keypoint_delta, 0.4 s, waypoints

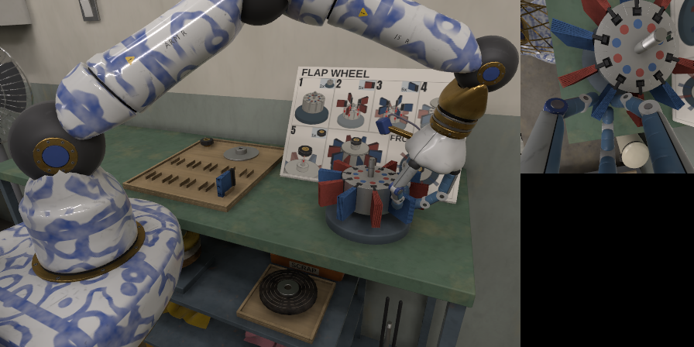R 251 321 548, -20 95 23, 87 6 49, 16, tips 0 -23 146, 12 6 145, -9 7 146. Base. Camera 411, -2 43 90, 100 5 0

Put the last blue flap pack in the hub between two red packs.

R499493500495500497506501503t500503500i504503501m493504500 B500500500
